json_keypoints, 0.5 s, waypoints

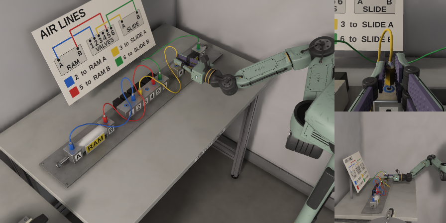R 838 -74 915, 100 6 0, 6 -100 1, 13. Base. Camera 43 858 1879, 47 -51 -72, -73 -68 0
{"arm": {"points": [718.4, -81.8, 914.7, 837.1, -57.6, 914.5, 839.2, -90.6, 914.8]}, "base": [0.0, 0.0, 0.000]}

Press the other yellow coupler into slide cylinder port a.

{"arm": {"points": [719.2, -81.6, 901.8, 838.3, -63.8, 901.7, 839.6, -84.1, 901.9]}}
